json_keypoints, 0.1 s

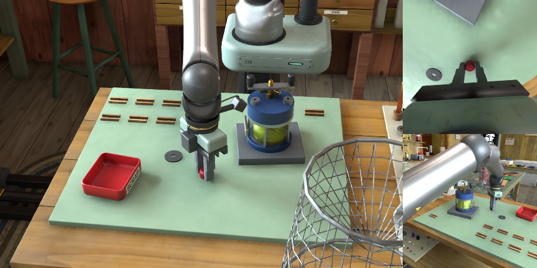R 712 -75 29, 0 0 -100, 75 66 0, 23. Base. Camera 1685 81 855, -79 -13 -59, -14 99 -3
{"arm": {"points": [712.1, -75.5, 149.4, 695.8, -89.0, 29.4, 728.2, -60.8, 29.5]}, "base": [0.0, 0.0, 0.000]}

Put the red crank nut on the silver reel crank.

{"arm": {"points": [711.2, -75.0, 168.1, 697.8, -87.0, 48.0, 725.4, -62.4, 48.2]}}
